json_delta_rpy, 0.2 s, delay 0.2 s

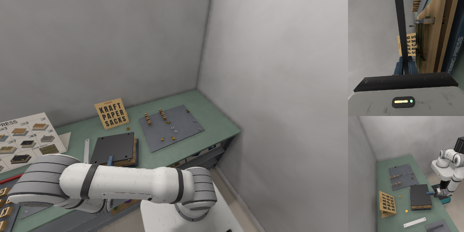R 426 326 973, 97 -24 -1, -1 -1 -100, 12. Base. Camera -2 117 1644, 64 -29 -71, -42 -91 0

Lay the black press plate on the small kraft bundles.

{"arm": {"position": {"x": 0.1, "y": -0.8, "z": -7.8}, "rotation": {"roll": 0.3, "pitch": 0.3, "yaw": 0.0}, "grip": 0.00}}
